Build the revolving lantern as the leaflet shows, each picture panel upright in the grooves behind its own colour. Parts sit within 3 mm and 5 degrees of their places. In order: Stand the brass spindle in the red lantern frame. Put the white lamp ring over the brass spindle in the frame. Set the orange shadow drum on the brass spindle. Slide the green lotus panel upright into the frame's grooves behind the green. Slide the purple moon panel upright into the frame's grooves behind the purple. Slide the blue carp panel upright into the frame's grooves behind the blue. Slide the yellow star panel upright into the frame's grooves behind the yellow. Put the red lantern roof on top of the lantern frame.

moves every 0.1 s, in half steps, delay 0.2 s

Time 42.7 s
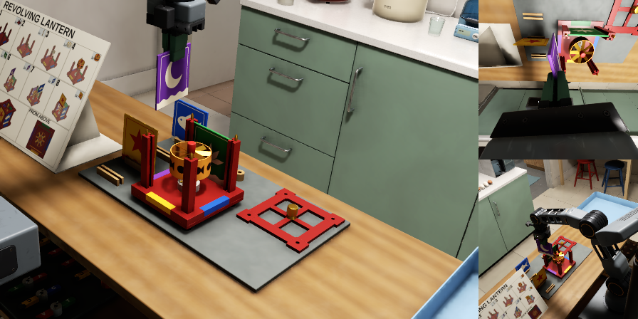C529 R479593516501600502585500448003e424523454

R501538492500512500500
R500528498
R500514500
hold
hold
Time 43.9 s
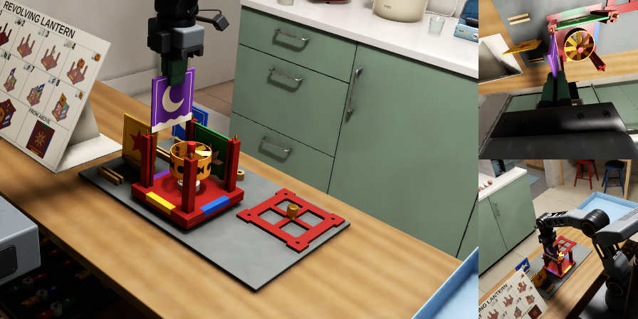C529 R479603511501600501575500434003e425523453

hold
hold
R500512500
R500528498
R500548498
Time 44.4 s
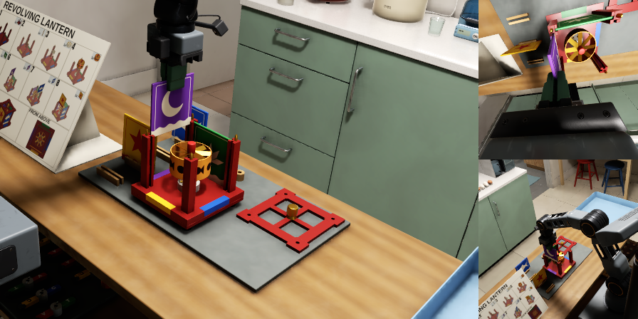C529 R479605511501600501575500434003e425524454

R500564500
R500570500
R498568500
R498560498502500500500
R500550498502500500512
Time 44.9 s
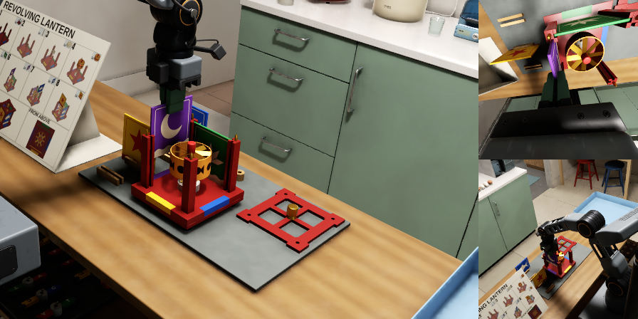C529 R479619511501600501575500434003e429527458

R500536500
R500522500
R500510500
hold
R500500500
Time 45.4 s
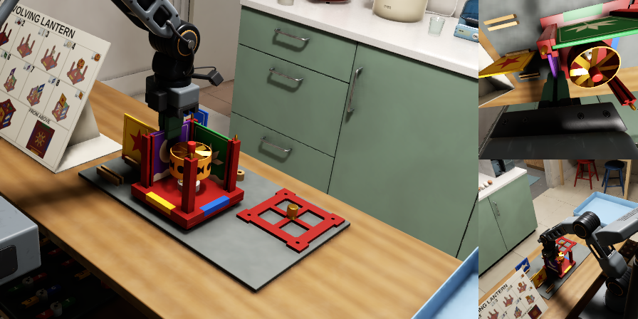C529 R479631511501600501575500434005e433530461

hold
hold
hold
R500486500
R500472500
R500458500500498500500
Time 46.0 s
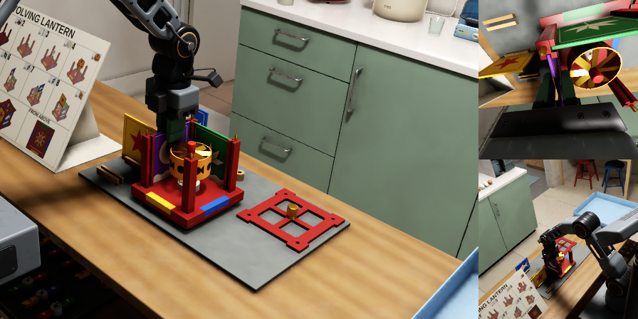C529 R479631511501600502575500434015e433531461

R500450504500492500517
R501454512500480500500
R504462522500470500500
R505476535500464500500
R505490541498462500500
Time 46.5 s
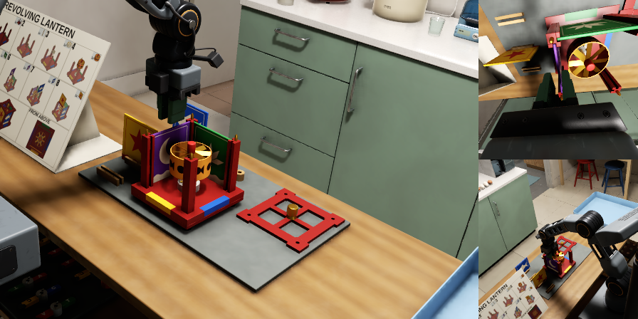C529 R479621512501600502580500440017e430527458

R506498545498462500500
R506500547500462500500
R506500547502464500500
R504502545502464500500
R506504547500462500500
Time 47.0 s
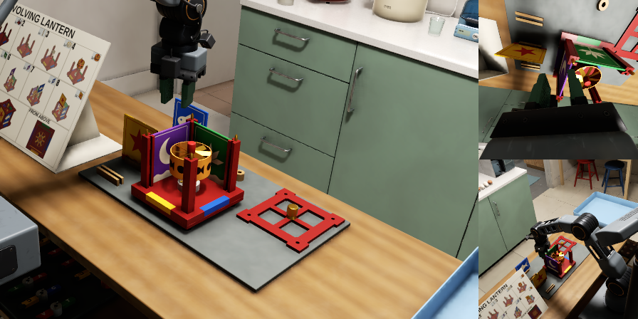C529 R481617523501600501596500471032e431531464

R506504545500462500500
R506504545500464500500
R504504545500464500500
R506506545500464500500
R506508545502464500500
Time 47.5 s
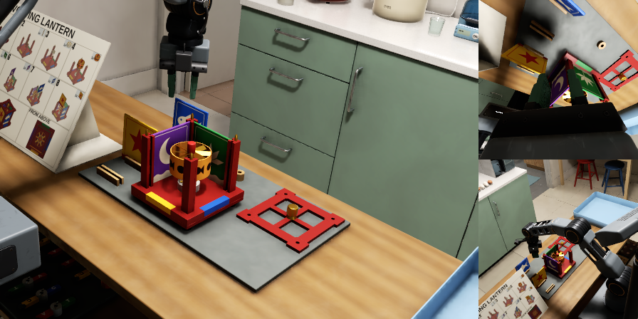C529 R482618536500600501600500506032e434539472

R504510545502462500500
R504512545500462500500
R506514543500464500500
R507516541502464500500
R505520541502462500500
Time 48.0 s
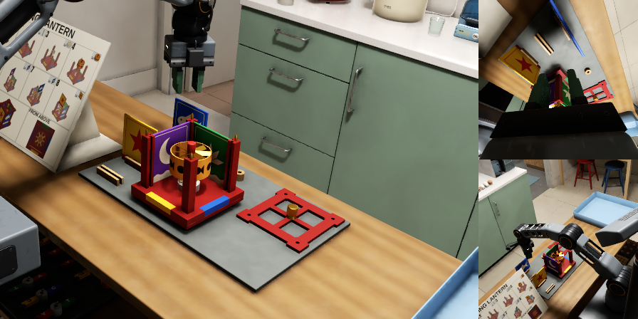C529 R484620548499600501591500540032e437550480

R505524541500462500500
R505530533500466498500
R504534524500470498500
R501530516502480500500
R501526508
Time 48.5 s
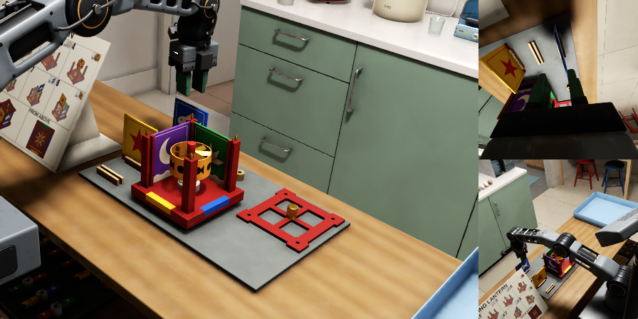C529 R485626558499600501572500569032e440565488

R502514502
hold
hold
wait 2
R498508500498500500500
R496518500498500500468
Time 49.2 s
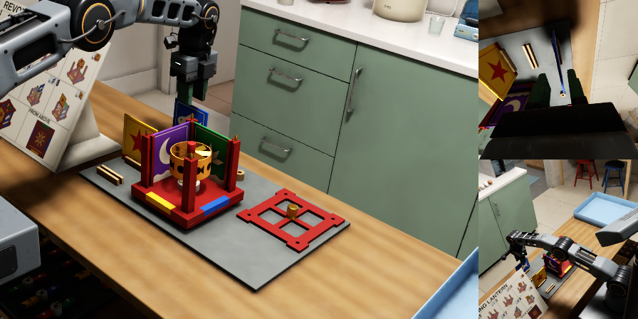C529 R485631561499600502566499575032e440571489

R496530500
R498536500
R500532500
R500522500
hold
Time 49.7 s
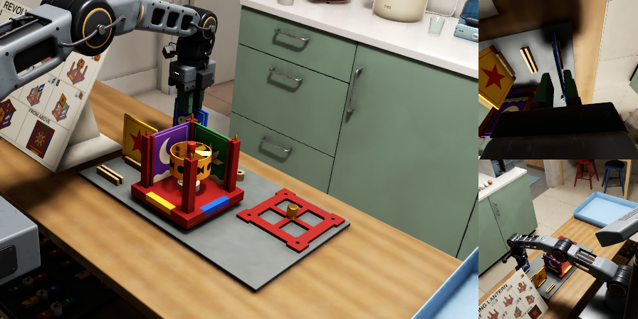C529 R485638561499600501566500575016e440573490

R500502500
hold
hold
R500490500
R500474500500502500500
R500452500500508500500
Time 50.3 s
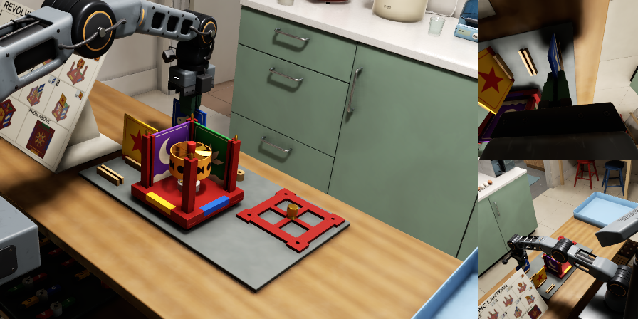C529 R485640560499600501566500575003e441574490

R500438498500514500500
R502428494500524500500
R503424488500532500500
R506422480500536500500
R508424473500538500500
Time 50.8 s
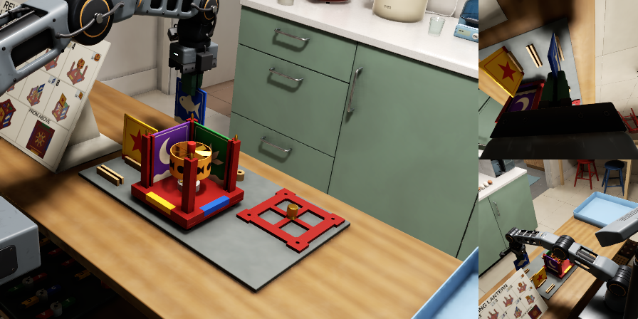C529 R485624560499600501576500565003e440568489

R509428463500540500500
R512434455500538500500
R512440447498538500500
R515448441498538500500
R517456435500538500500
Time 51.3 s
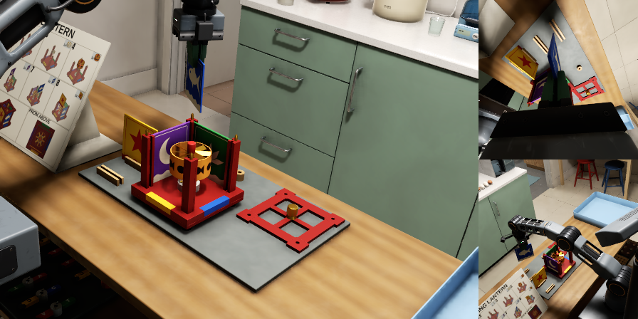C529 R487605550500600502594499534003e439553482

R518460431500538502500
R518468427500536502500
R518474425498536500500
R518480423498538500500
R518484423500538500500
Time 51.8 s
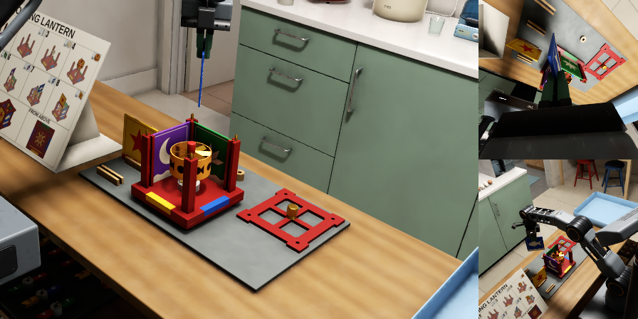C529 R492595532500600502600500499003e437538469

R518488423500538500500
R519490421498538500500
R521492421498538500500
R521496421500538500500
R518506423500538500500
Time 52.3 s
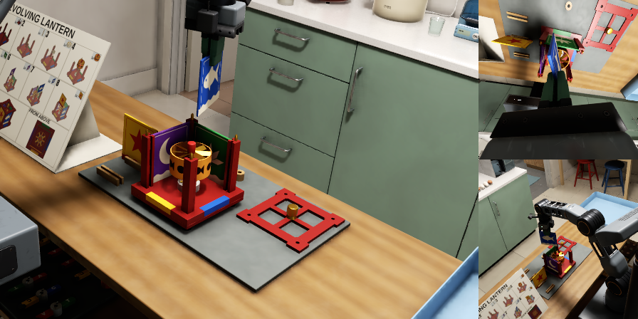C529 R497591510501600501593500463003e434529456

R518518427500536500500
R512534449498528500500
R506548472498520500500
R503544490500512500500
R500530496
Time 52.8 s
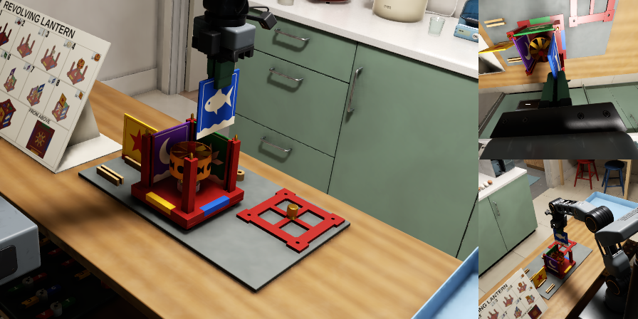C529 R501596493501600501577500437003e433524448

R500514500500500500500
hold
hold
hold
hold
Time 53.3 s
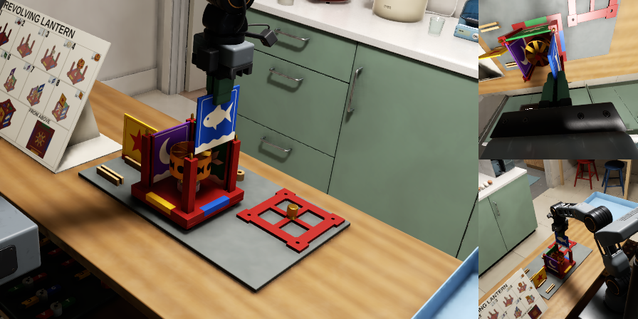C529 R501602492501600501575500434003e434525448

R498504500
R498512500
R498516500
R500516500
hold
hold
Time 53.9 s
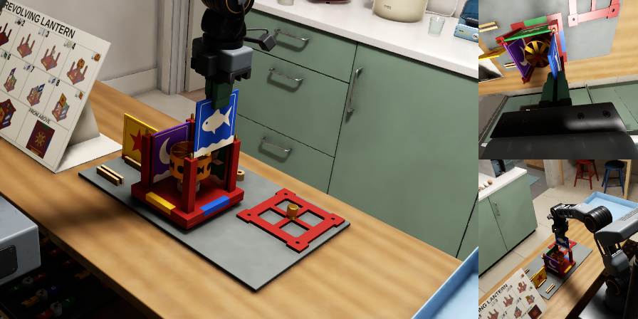C529 R501604492501600501575500434003e434526448

hold
R500514500
R500528500
R500548500
R498562498
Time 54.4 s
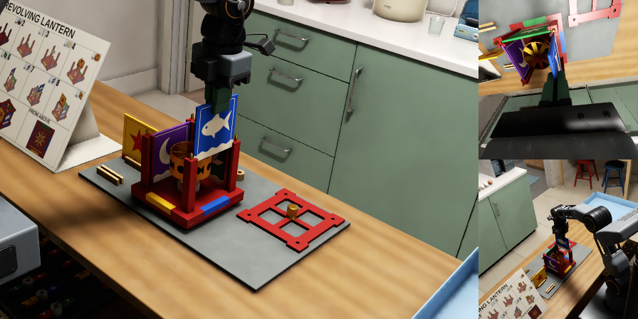C529 R501607492501600501575500434003e435526449

R498570498
R498570500
R500562500
R500550500500500500512
R500536500
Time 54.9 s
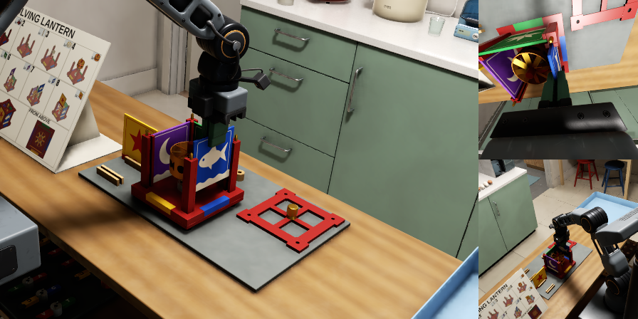C529 R501624492501600501575500434003e440530452

R500522500
R498510500
hold
hold
hold
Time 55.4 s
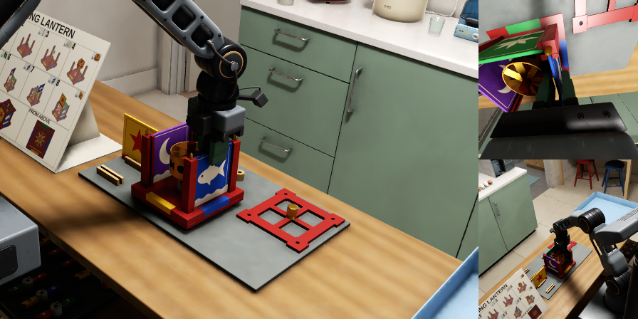C529 R501632492501600501575500434015e443533454

hold
hold
R500486500
R502472500
R500458500500498500500
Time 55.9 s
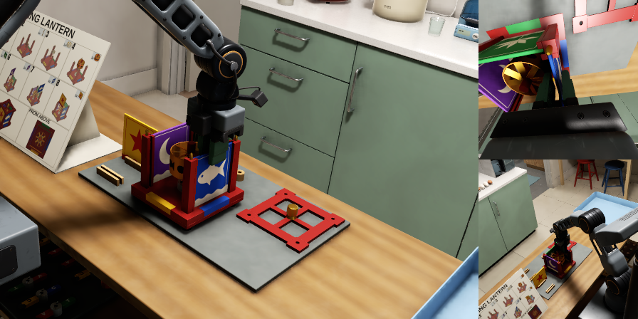C529 R501631492501600501575500434015e443533454

R498450502500492500517
R489450511500480500500
R480462520500470500500
R471476530500464500500
R467488533500462500500
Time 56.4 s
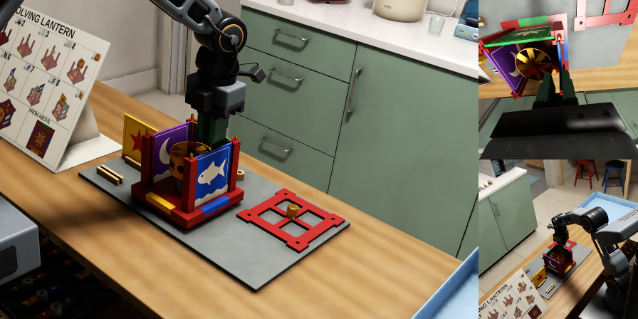C529 R499619494501600502582500442015e438529452

R465496535500462500500
R463500535500462500500
R463502537500462500500
R463502535500464500500
R463504535500464502500
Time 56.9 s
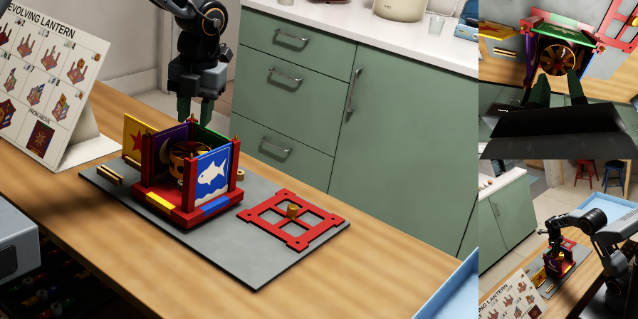C529 R490617503501600502597499474032e433527454

R463504535500462502500
R463504537500462500500
R463504535500462500500
R463506535500464500500
R465506535500464500500
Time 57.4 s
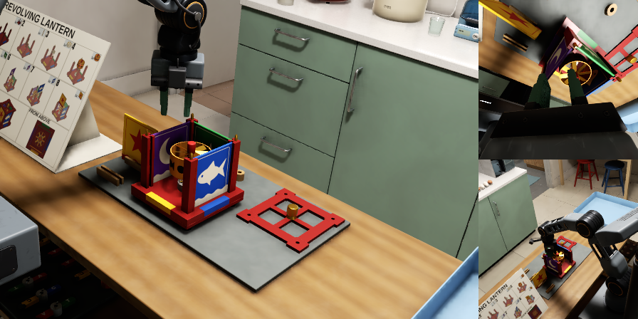C529 R480618513500600501600499509032e430527458

R465508535500462500500
R463510535502462500500
R465512535502464500500
R465514533500464502500
R467520533500464502500
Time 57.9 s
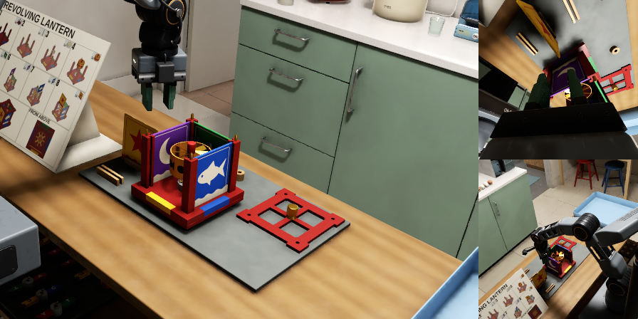C529 R470620523500600502590499544032e427528462

R469524532500464500500
R472530526500464500500
R476536520500468500500
R487532513502480500500
R493524507
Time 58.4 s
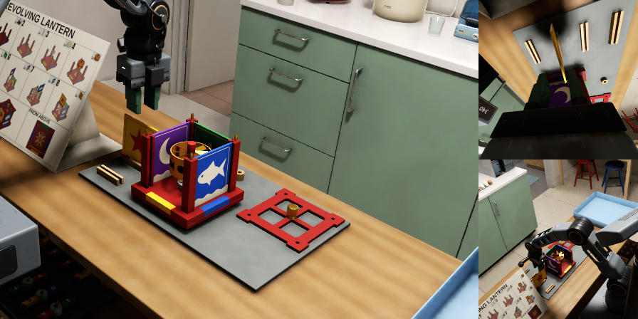C529 R462627531499600501570500571032e425532469

R498514502
hold
hold
R500498498
hold
hold
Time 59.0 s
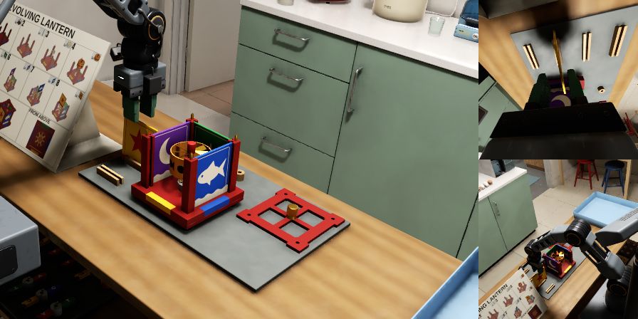C529 R460632532499600502566499575032e426534472

hold
R500508500
R498518500498500500468
R498532500
R500538500
R500532500
R500520500
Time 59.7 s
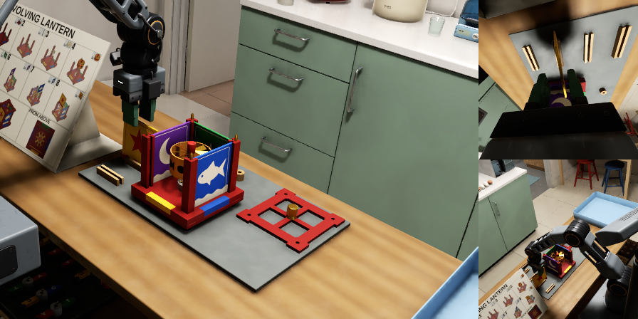C529 R460635532499600501566500575032e427536473

R500510500
hold
hold
hold
hold
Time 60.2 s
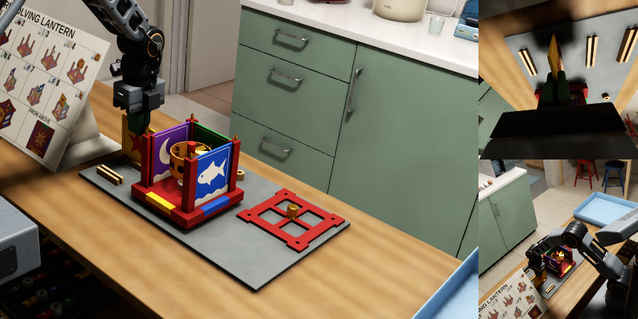C529 R460640532499600501566500575004e428538475

R500488500
R500474500
R500456500
R500440498
R502422494
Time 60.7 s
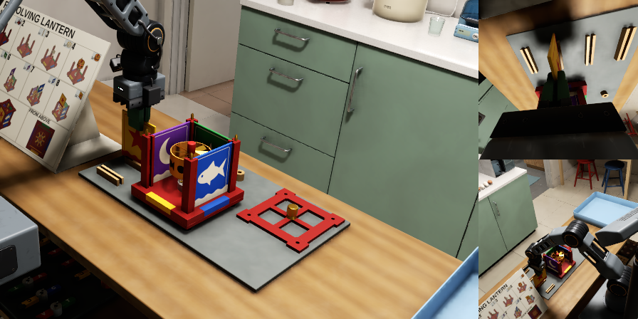C529 R460637532499600501566500575003e427537474

R507408489
R514404477
R519406465
R526414450
R533424437
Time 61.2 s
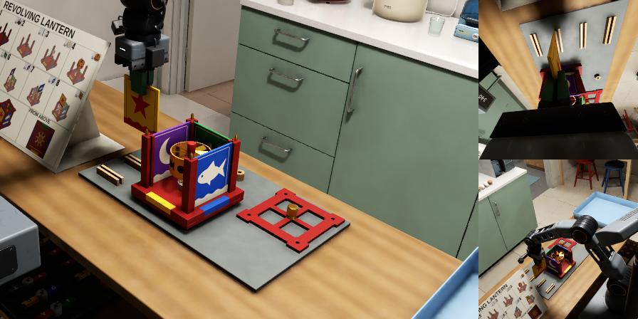C529 R462614528499600501566500575003e423528465

R541440423
R543458417
R546472412500500500500
R546484412
R541496419
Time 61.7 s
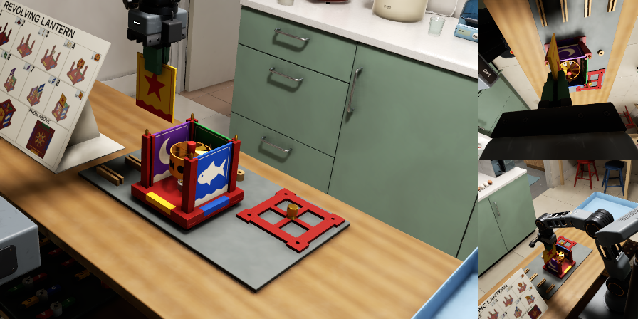C529 R472597509499600501566499575003e420520450

R534506433
R522518456
R512528477
R505530492
R502524498
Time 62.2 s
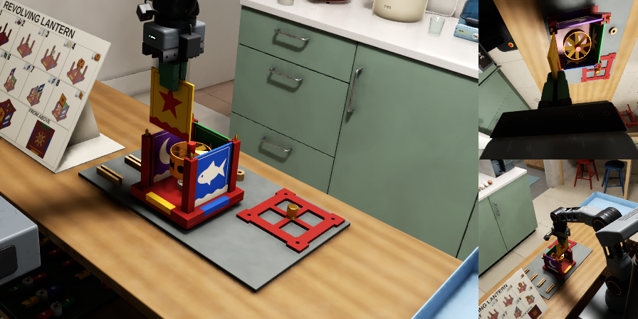C529 R480598491499600501566499575003e419518442

R500514500
hold
hold
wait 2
R500506500
R500512500
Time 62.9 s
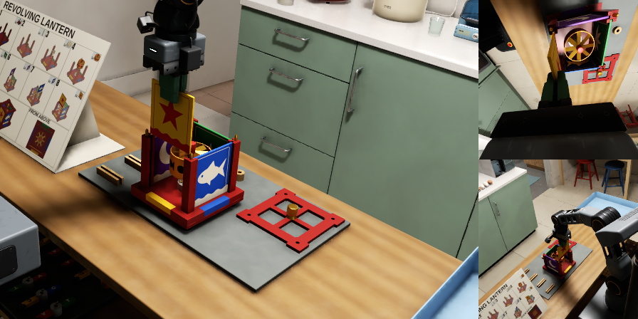C529 R481602491499600501566500575003e421518443

R500516500
R500516500
R500510502
hold
hold
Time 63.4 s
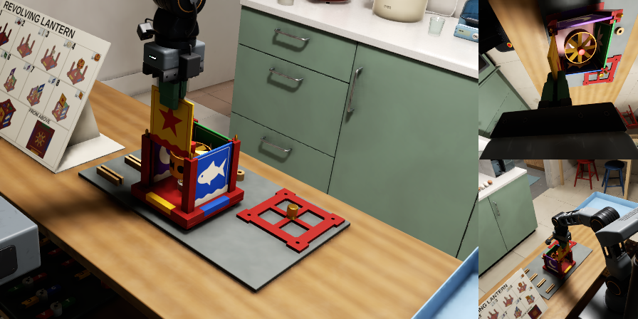C529 R481606491499600501566500575003e422519443

R500500500502500498500
hold
hold
R500512500
R500528500
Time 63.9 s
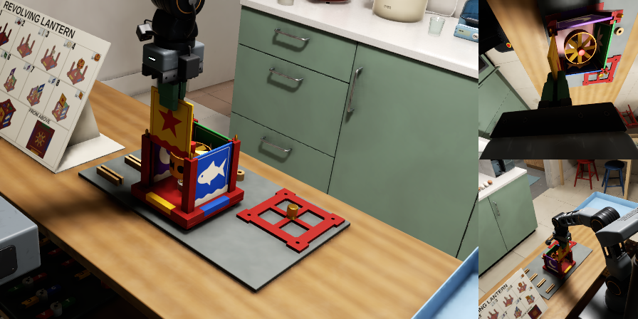C529 R481606491500600501566499575003e422519443

R500548500
R500562500
R500570500
R500570500
R500562500
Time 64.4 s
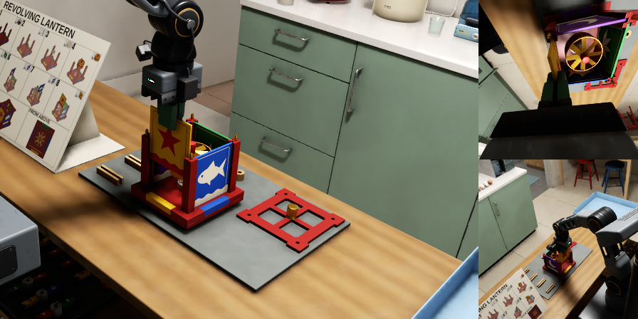C529 R481618491500600502566499575003e425521446

R500550500500500500512
R500536500
R500522500
hold
R500502500
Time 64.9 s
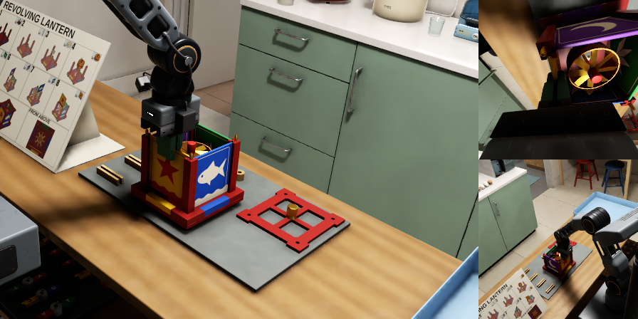C529 R481631491500600502566499575003e431525451

hold
hold
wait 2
R500488500
R500474500
R500462500
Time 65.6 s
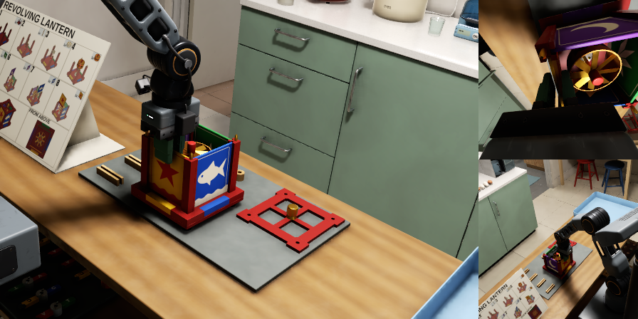C529 R481632491500600502566499575015e432526452

R504456500500500500527
R520458502
R540468501
R568480504
R590488506
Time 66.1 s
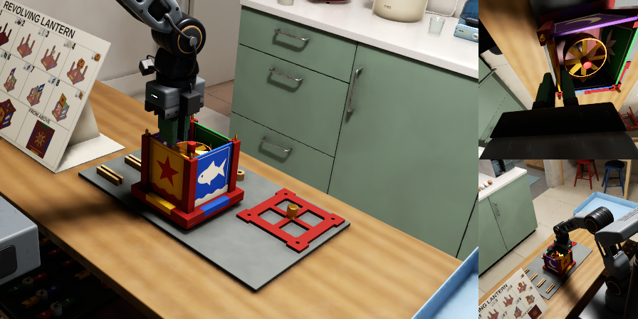C529 R483622491500600502566499575015e429523449

R600498506
R602504507
R602510507
R602516507500500500500
R602528507
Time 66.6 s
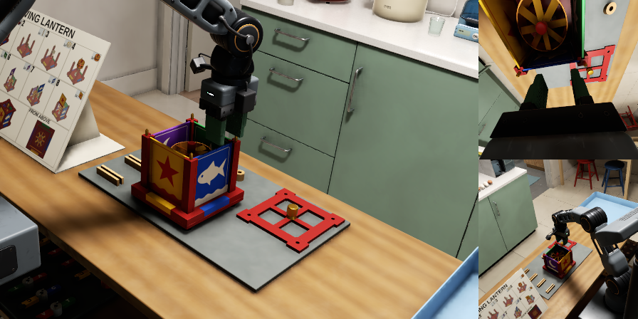C529 R508620493500600501566499575042e442532452

R596538506
R588552505
R578566505
R560578505
R544584504
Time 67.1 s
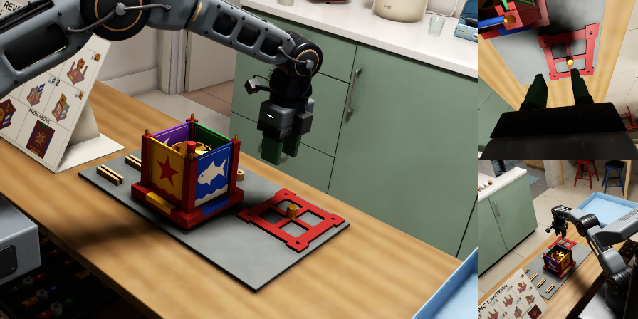C529 R534629494499600501566500575042e460554457

R526574502
R512562501
R504544502
R502528502
R502514502
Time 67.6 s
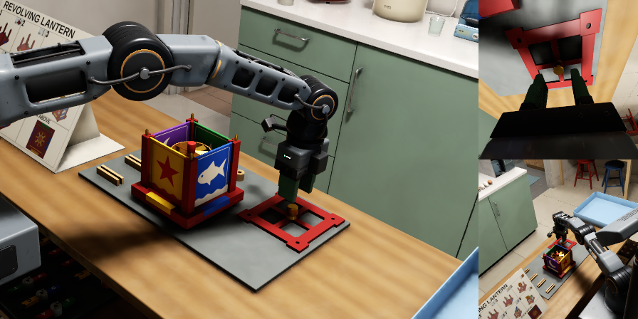C529 R543648494499600501566500575042e469576459

R500504500
hold
hold
hold
R500510500
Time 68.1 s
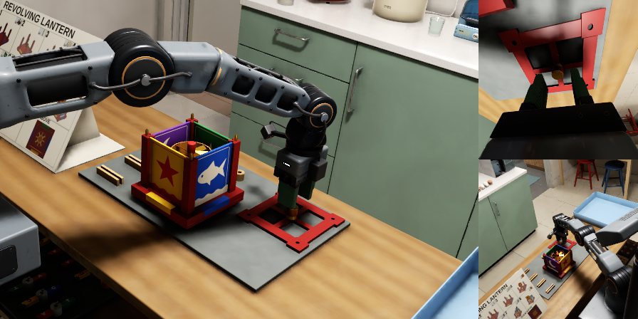C529 R543651494500600501566499575042e469578459

R498518498498500500500
R498530498
R500536500500500500460
R500532500500500500460
R500520500500500500460
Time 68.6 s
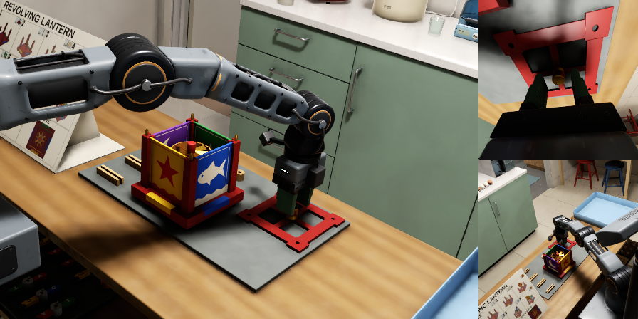C529 R543656494500600500566500575042e470581459

R500510500
R500502500500500500464
R500500500
hold
hold
